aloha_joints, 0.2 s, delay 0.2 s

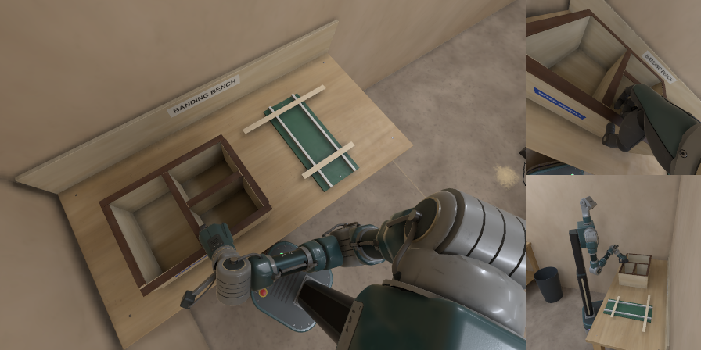R joints -3 4 -42 117 -34 -97 60, 381 -7 935, -1 0 -100, 89 -46 -1, 17, tips 17 25 107, 17 69 107, 7 43 73, -10 42 63, -22 41 57. Torso joints 867. Base. Camera 275 -32 1645, 12 -30 -95, -88 -48 4
[-0.053, 0.065, -0.726, 2.049, -0.585, -1.690, 1.050, 0.17, 0.017, 0.025, 0.107, 0.017, 0.069, 0.107, 0.007, 0.043, 0.073, -0.010, 0.042, 0.063, -0.022, 0.041, 0.057, 0.867, 0.000, 0.000, 0.000]

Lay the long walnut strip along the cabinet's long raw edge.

[0.036, -0.016, -0.770, 1.968, -0.599, -1.740, 1.058, 0.17, 0.017, 0.025, 0.107, 0.017, 0.069, 0.107, 0.007, 0.044, 0.074, -0.010, 0.042, 0.064, -0.022, 0.040, 0.058, 0.867, 0.000, 0.000, 0.000]
